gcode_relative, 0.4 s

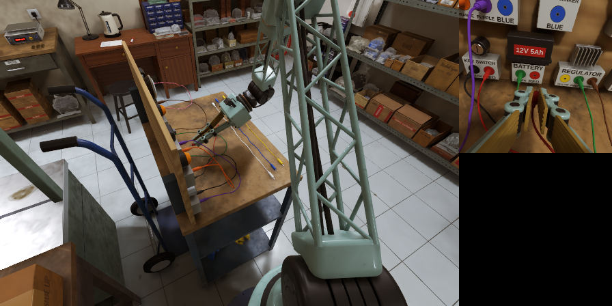R 727 -23 940, 5 86 -51, 100 -5 0, 11. Camera 51 174 1585, 61 -31 -73, -46 -89 0

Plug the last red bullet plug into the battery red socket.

G91 G1 X1.4 Y36.1 Z-13.6 A0.2 B0.0 C2.6 S0.3
